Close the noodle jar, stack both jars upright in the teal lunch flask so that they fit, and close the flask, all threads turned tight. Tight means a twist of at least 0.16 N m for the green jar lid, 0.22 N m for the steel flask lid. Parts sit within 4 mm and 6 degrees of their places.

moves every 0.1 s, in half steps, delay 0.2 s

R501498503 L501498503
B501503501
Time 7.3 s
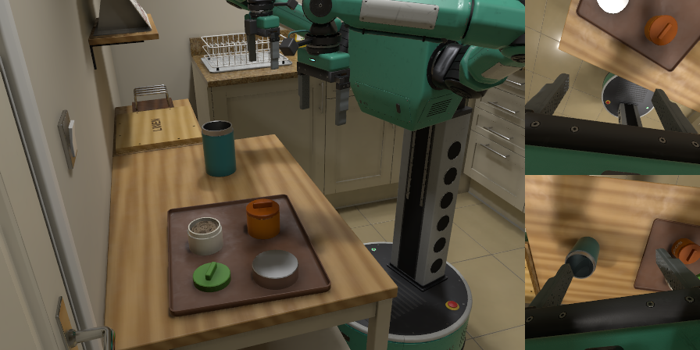C527 R498579576500600501552500414110e480538667 L527584478500600500448500586110e618541462

B503512502
B506524503
B508535505
B511545507
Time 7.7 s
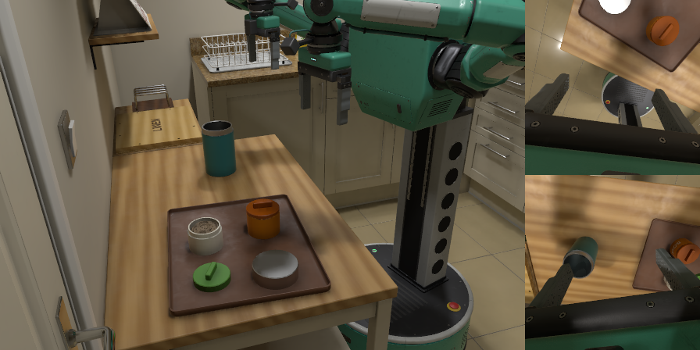C527 R498579572500600500552500415110e481538662 L529583474500600500448500585110e620541457

B513553508
B514559509
B514562510
B515564510
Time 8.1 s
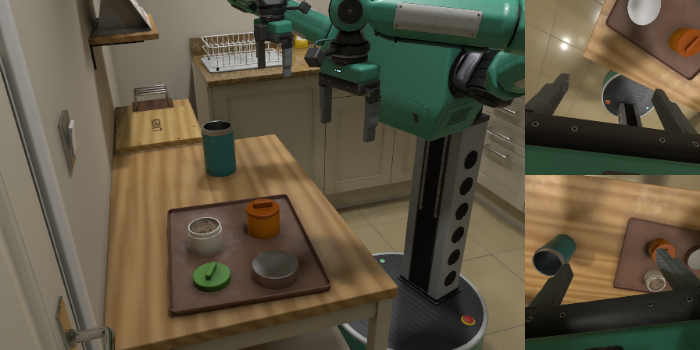C527 R507579546500600501554500416110e487538637 L539584449500600500446500584110e631541436

B515562509
B514559509
B512553509
B510545507
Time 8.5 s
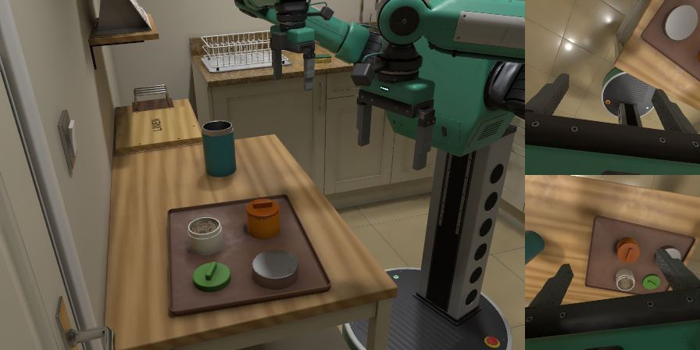C527 R518579516500600501557501418110e495538607 L553584420500600501444500583110e644541410

B508535505
B506524504
B503512502
R498500506
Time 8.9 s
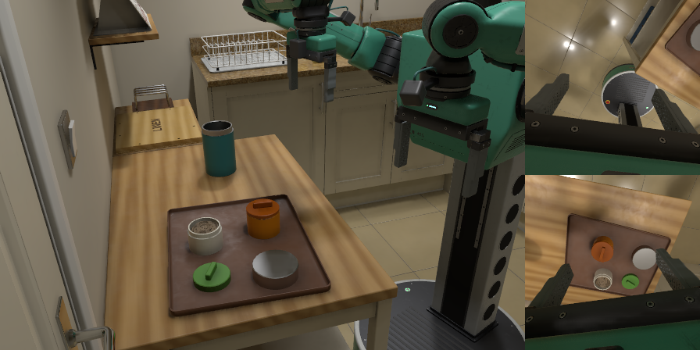C527 R524579500500600501558501418110e499538592 L561584404500600501442499582110e652541397

hold
hold
hold
hold
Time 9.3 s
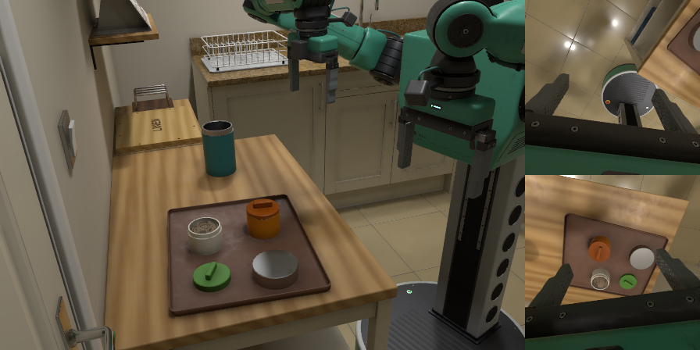C527 R524579500500600500558500419110e500538589 L561583404500600500442500582110e653541394

hold
hold
hold
R488516493500516500460
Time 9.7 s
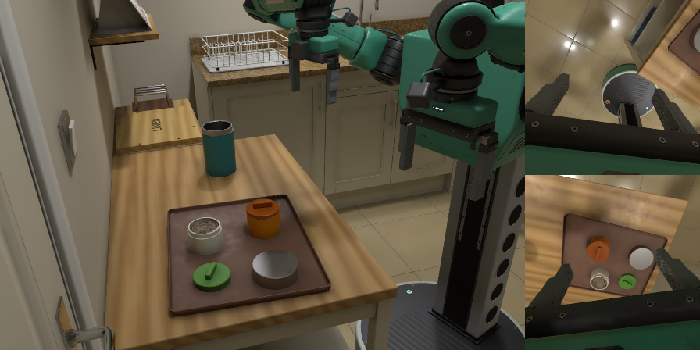C527 R525579499500600501558501419110e500538588 L562584403500600501442500581110e653541394

R472534480500534500460
R457552468500550500460
R447562460500562500464e494514472
R442570456500570500500
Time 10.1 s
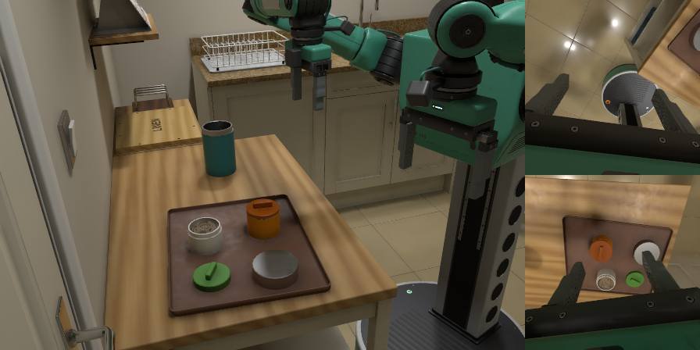C527 R521584496500600501544501410070e500539587 L562583403500600500442500581110e653541394

R440572457499574502500
R438574456499574502500
R437574453499574502500
R437574453499576502500e497526448
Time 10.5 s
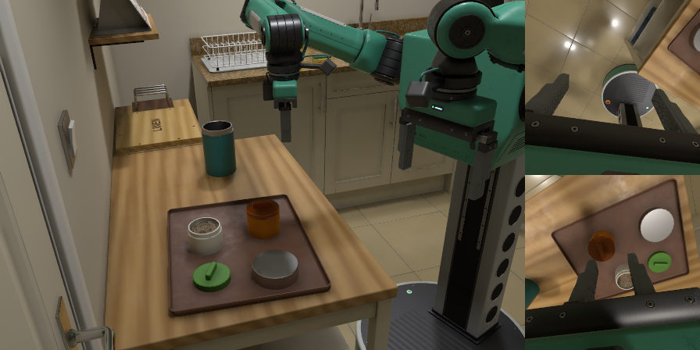C527 R508600486500600501492501400040e498543580 L561584403500600500442500582110e653541394

R437574453499576502500e498528447
R437574453499576502500e499534442
R437574453499574502500e501540439
R437574453499574502500e503546436
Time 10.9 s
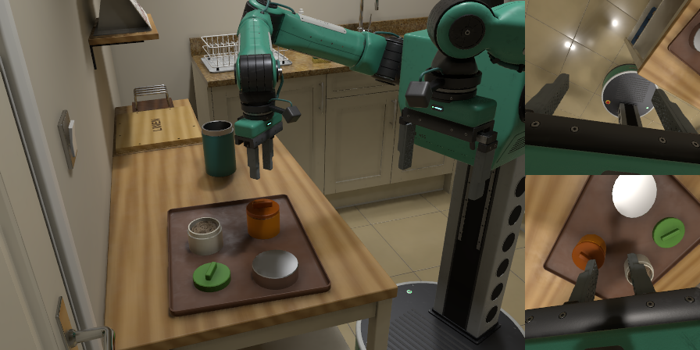C527 R492618474501600501435501424040e497551566 L561583403500600500442500582110e653541394

R437574453499576502500e507548433
R437576453499576502500
R439574454499574502500
R446568459499566502500
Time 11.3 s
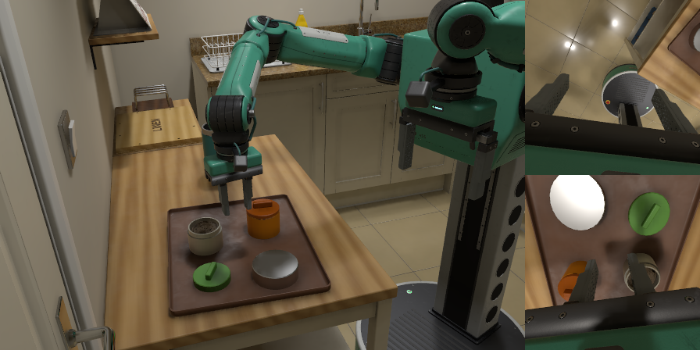C527 R480633464501600501407501464040e498557556 L561583403500600500442500582110e653541394

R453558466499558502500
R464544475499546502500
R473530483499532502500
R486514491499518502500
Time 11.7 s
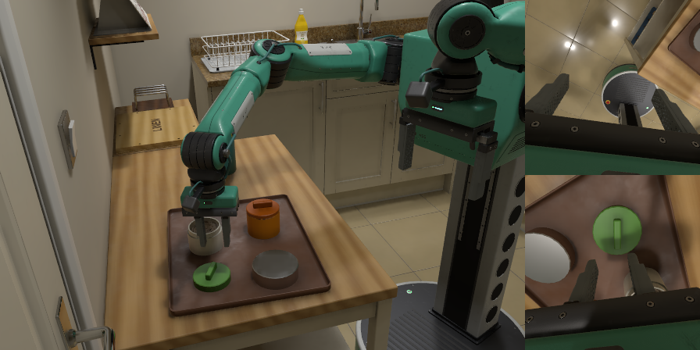C527 R468648455501600501401501514040e502572540 L561584403500600500442500582110e653541394

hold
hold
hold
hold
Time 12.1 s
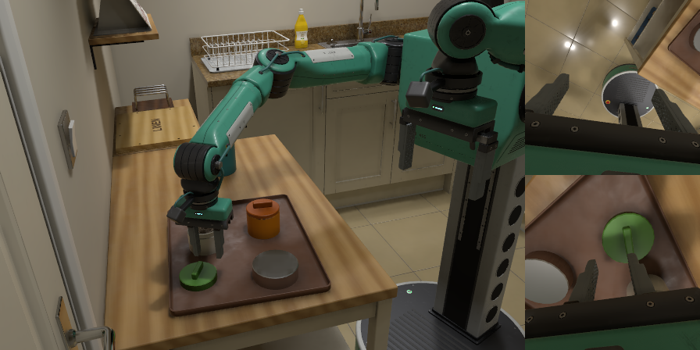C527 R466650453500600501402500522040e503574537 L562583403500600500442500582110e653541394

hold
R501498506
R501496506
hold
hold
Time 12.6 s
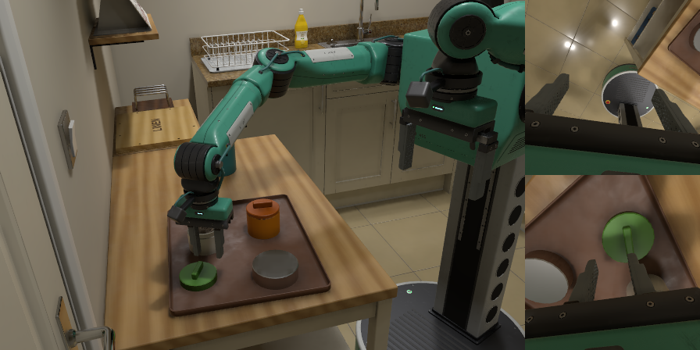C527 R466650454500600501402500522040e503574538 L562584403500600501442500581110e653541394

hold
R483508501497498501494
R465522499
R467534500499498502500
R481538500
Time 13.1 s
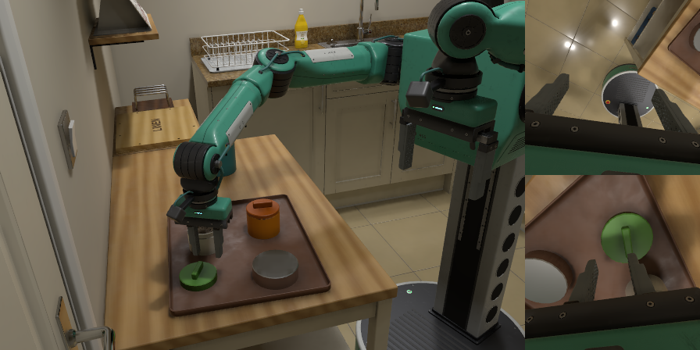C527 R463651453500600500402500521034e504577536 L562583403500600500442500581110e653541394

R492536502500498500500
R499530502
R502518504
hold
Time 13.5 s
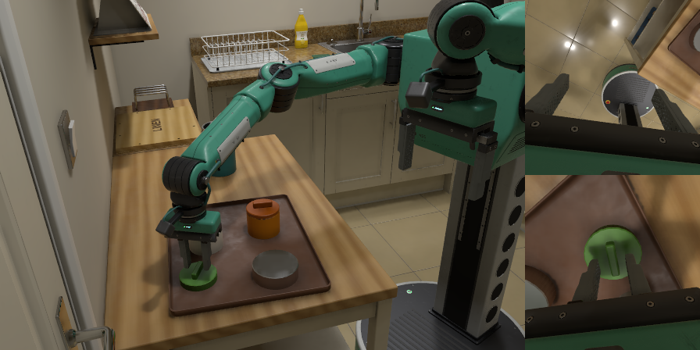C527 R459659453500600500402500520034e506584532 L561584403500600500442500582110e653541394

hold
R501498506499500502466
hold
hold
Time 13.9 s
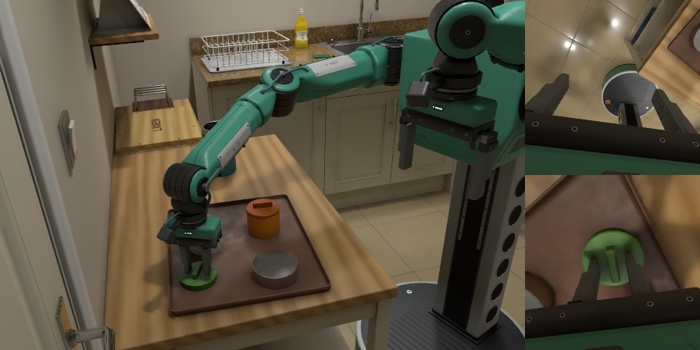C527 R460661453500600500402500520034e506584532 L562584403500600500442500582110e653541394

hold
hold
hold
hold
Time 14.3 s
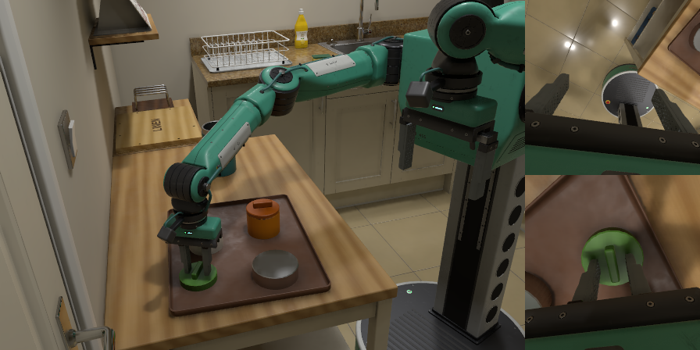C527 R459661453499600500402499520033e506584532 L562584403500600500442500581110e653541394

hold
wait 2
R502484504500486500500
R502470504500470500500
R502460508500452500500
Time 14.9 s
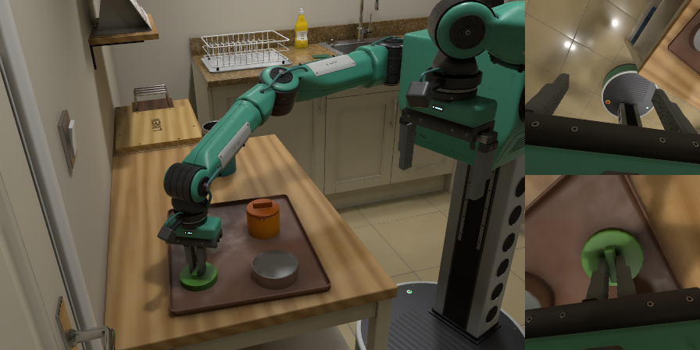C527 R460661453499600500402500518011e506584533 L562584403500600500442500582110e653541394

R502456511500438500500
R502452515501428498500
R501450522501424498500
R501452529498422499500 L501498503
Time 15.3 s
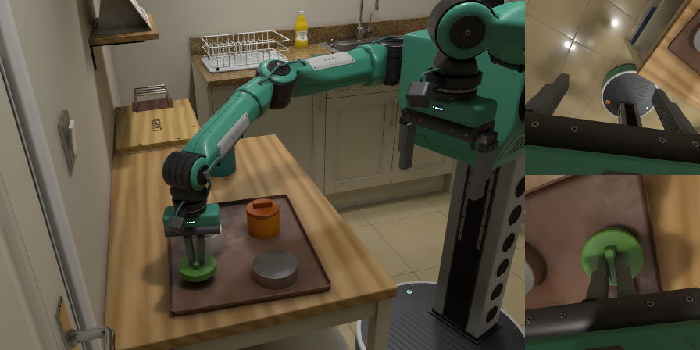C527 R460653454499600500402499479011e504579536 L562584403500600500442500582110e653541394

R501458536498420499500e483470534
R502462542500420500500e482476536
R504466543500420500500e483482539
R502474546501420498500
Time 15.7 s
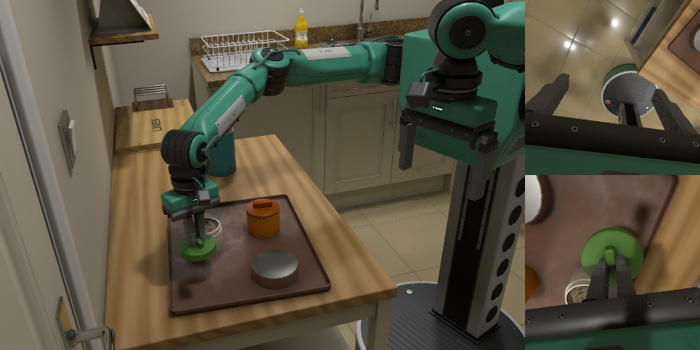C527 R459643460500600499430500428011e500571545 L561583403500600501442500582110e653541394

R500478549501420498500
R500484552500422500500
R502488553500422500500
R502492553500420500500
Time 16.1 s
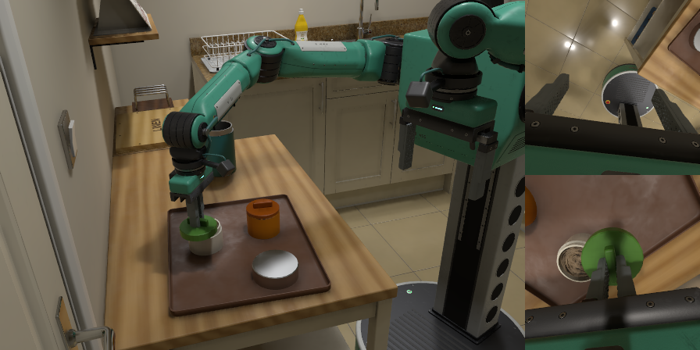C527 R459638468501600500476500403011e496569554 L561584403500600501442500581110e653541394

R503496552500422500500
R502502546501432498500
R501506539501442498500e495504527
R502510527500454500500e497504517
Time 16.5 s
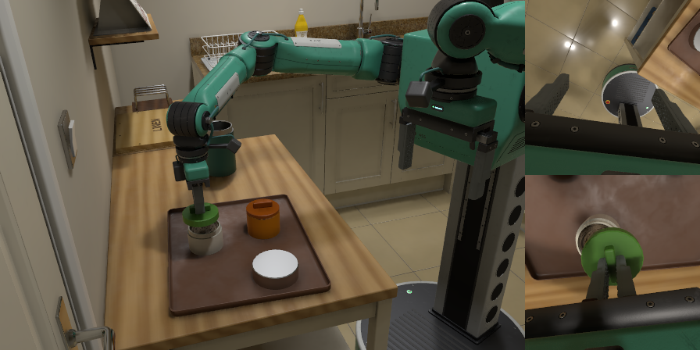C527 R459637480500600500540500408011e493568569 L561583403500600500442500581110e653541394

R502510515500466500500
R502506508500482500500
hold
hold
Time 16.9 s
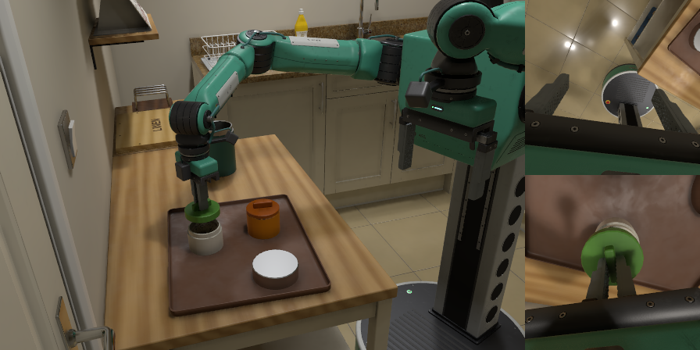C527 R459640485501600500566500425011e492569572 L561584403500600500442500581110e653541394

R502498501
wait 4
R502498501
hold
hold
R503516495
R505534489499500502500
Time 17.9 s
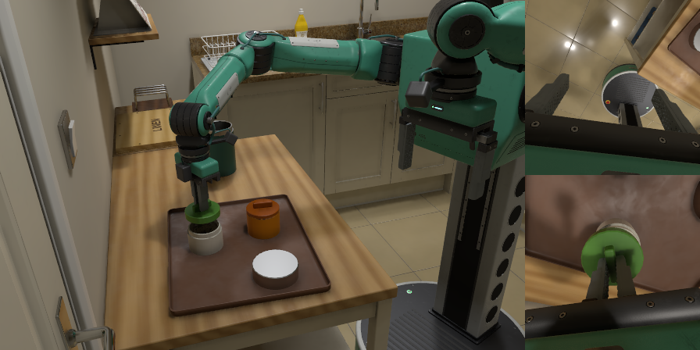C527 R459640485501600500566500425011e492569572 L561584403500600500442500582110e653541394

R503536492
R501526498
R501520503
R502518504499508502500
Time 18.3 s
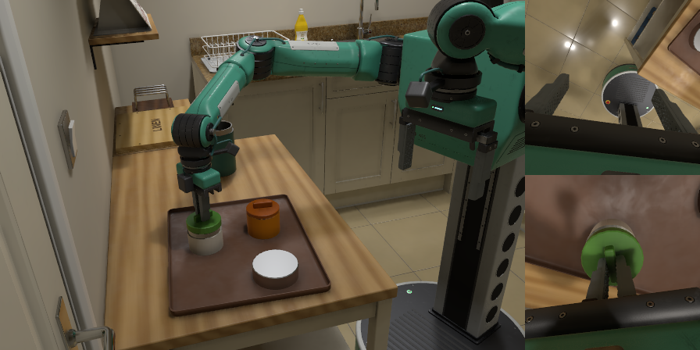C527 R460647483500600500567500425011e492573570 L561584403500600500442500581110e653541394

R502512504499546502500
R502512504500588500500
R501512503500608500500e503494488
R502512504500612500500
